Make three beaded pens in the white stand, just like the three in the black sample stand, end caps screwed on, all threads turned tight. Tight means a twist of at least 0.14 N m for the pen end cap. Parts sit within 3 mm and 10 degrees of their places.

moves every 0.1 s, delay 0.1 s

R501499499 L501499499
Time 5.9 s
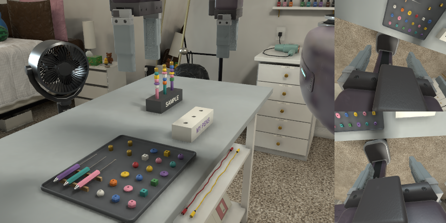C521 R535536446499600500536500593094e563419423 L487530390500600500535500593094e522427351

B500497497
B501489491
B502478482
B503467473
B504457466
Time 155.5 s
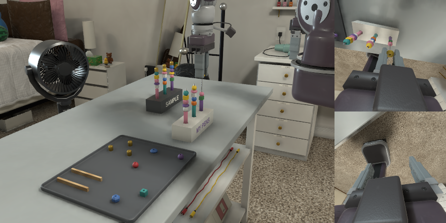C521 R615555527500600501573500569094e632440492 L526565503500600500548500588019e549461457

L500505499
L500505499
L500503499
hold
hold
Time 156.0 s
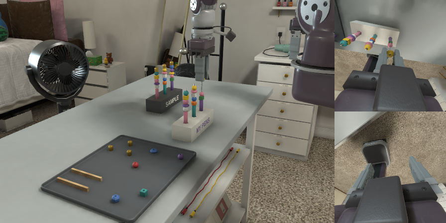C521 R615555527500600501573500569094e632440492 L526568503500600500548500588019e549462457

hold
L500510499
L500520498
L500521499
L501516499500500500509
L501508499
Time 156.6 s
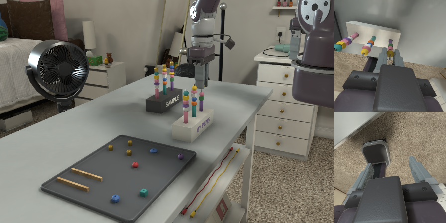C521 R615555527500600501573500569094e632440492 L526576503500600500548500588021e547468460

hold
hold
L500497499
L500488499
L500477498
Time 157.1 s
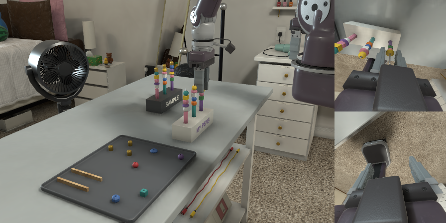C521 R615555527500600501573500569094e632440492 L526576503500600500548500588028e547467460

L499467493
L496463486
L491475471
Re500500499 L487491457e492480478
L485499450
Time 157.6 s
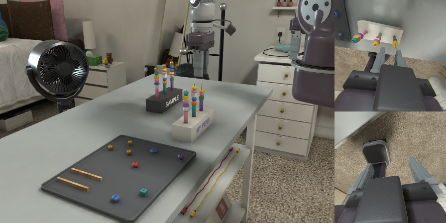C521 R615555527499600500573500569094e632440492 L524562494500600501548500588028e547454449

L484500449
L485501450
L486503449499499500500
L486511452
L487521455
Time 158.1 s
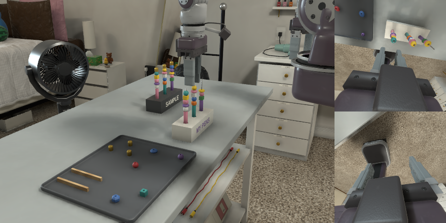C521 R615555527499600500573500569094e632440492 L515563467500600501547499588028e541449436

L489531462
L491539468499500500500
L492543472
L493543475
L494542476
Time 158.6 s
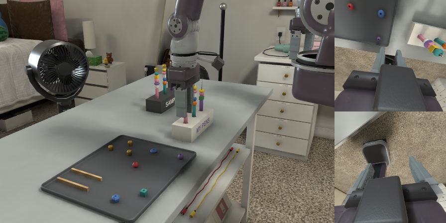C521 R615555527500600501573500569094e632440492 L509583449501600500547500588028e527462435

L495538479
L496528484
L498518490
L500508494
hold
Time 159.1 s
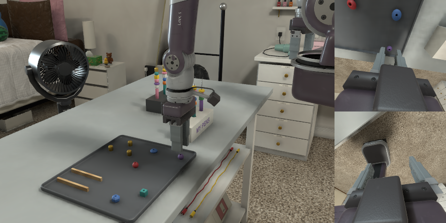C521 R614555527500600501573500569094e632440492 L506599441501600500547500588028e519473433

hold
L501500500
Re503503495 L501501500
L501508500
L501514500
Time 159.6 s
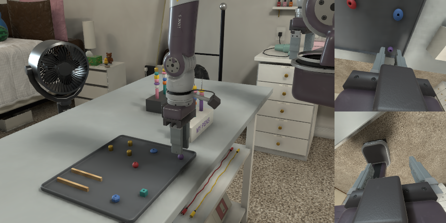C521 R615555527500600501573500569094e632441490 L506600441500600500547500588028e519475433

L501513500
L501510500
hold
hold
hold
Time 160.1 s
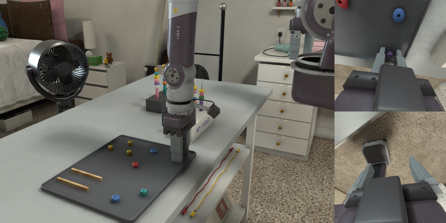C521 R614555527500600501573500569094e632441490 L506605441500600500547500588028e518479434

L501500499501500500484
hold
L501499499500500500500
hold
L501497500
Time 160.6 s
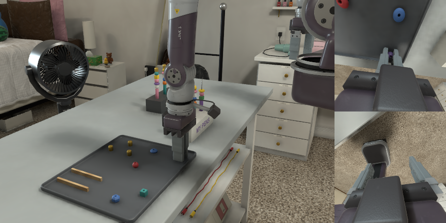C521 R614555527500600501573500569094e632441490 L506605441500600500547500588014e518479434

L501488500
L501476502
L503464510
L506457518
L507453523
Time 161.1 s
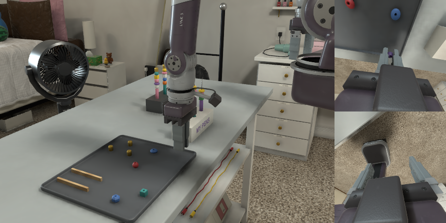C521 R614555527500600501573500569094e632441490 L507593444500600500547500588014e525466434

L507452525
L508453525
L509456527
L510463534
L512471540
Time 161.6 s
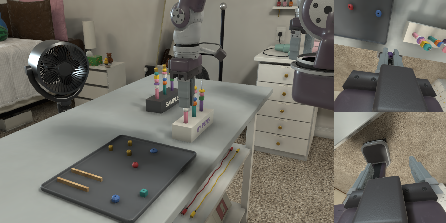C521 R615555527500600501573500569094e632441490 L512569458499600500547500588014e540451435

L514483546
L515493550
L515498551
L515500551
L515500549
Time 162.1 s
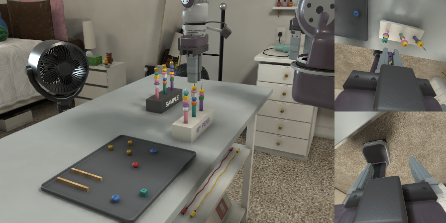C521 R615555527500600501573500569094e632441490 L520562485500600499547501588014e546454447

L514500544
L510500532
L506500521
L503500511
hold
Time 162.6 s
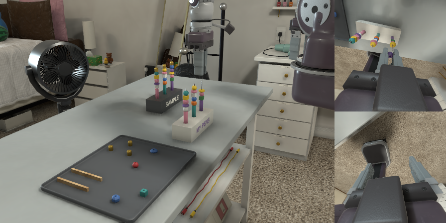C521 R615555527500600501573500569094e632441490 L525563503500600500547500588014e549460456

hold
hold
L501500499
L502502499
L502504499
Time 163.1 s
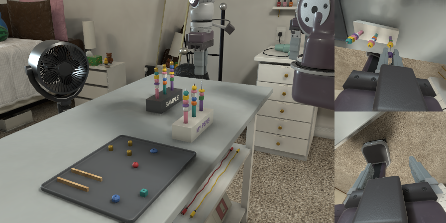C521 R615555527500600501573500569094e632441490 L526563503500600500547500588014e549460456

L502504499
L502504499
L503504499
L502504499
L501505498
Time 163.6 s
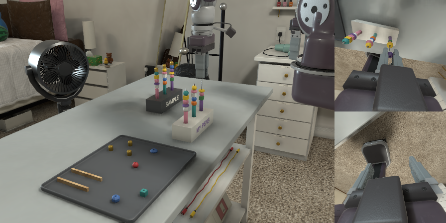C521 R615555527500600501573500569094e632441490 L527566503500600500547500588014e549461457

L500505498
L500504499
L500503499
hold
hold
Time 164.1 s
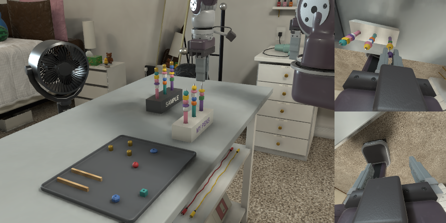C521 R615555527500600501573500569094e632441490 L527568503500600500547500588014e549463457

hold
L501507499
L500515499
L500515499
L500511499500500501509
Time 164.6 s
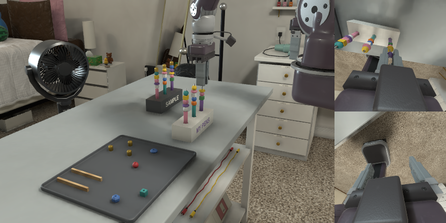C521 R615555527500600501573500569094e632441490 L527573503500600500547500588014e548466459

L500506499
L501501499500500500500
hold
L500497499
L499487499
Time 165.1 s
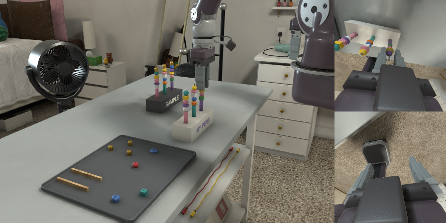C521 R615555527500600501573500569094e632441490 L527575503500600500547500588024e548467460

L499475497500500500504
L495469488
L490471477
L483482464
L477494455
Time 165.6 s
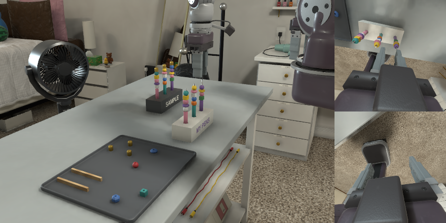C521 R615555527499600500573500569094e632441490 L522562494500600500547500588028e547456450

L475499450
L475500449
L476502450
L476504450
L477509451
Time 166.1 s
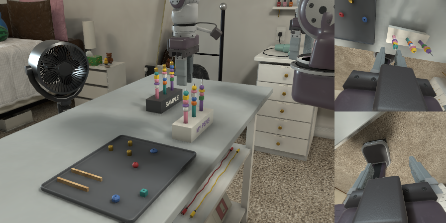C521 R615555527499600500573500569094e632441490 L508563467500600501547499588028e540451436

L477514452
L477519454
L478522454
L478523455
L478523454
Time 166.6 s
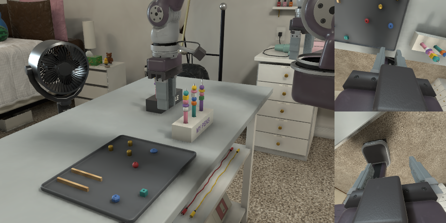C521 R614555527499600500573500569094e632441490 L495573443500600500547500588028e527457426

L478523454
L478523455
L479523455
L479523456500500501500
L478523456
